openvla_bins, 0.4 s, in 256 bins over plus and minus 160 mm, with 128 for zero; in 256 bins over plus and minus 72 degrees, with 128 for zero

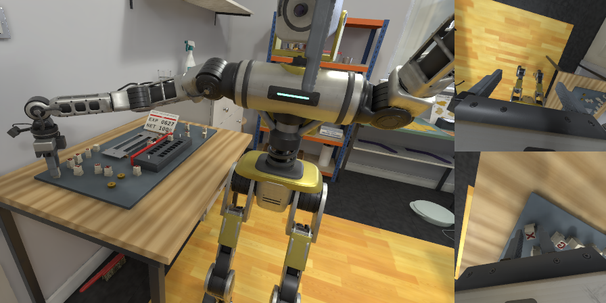R -574 59 794, -8 90 43, -38 -43 82, 30. L 134 -55 205, -9 90 43, -95 -22 24, 110. Base. Camera 491, 9 -90 -43

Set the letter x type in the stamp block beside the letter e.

128 129 128 129 128 129 31 128 128 128 128 128 128 255 128 128 128
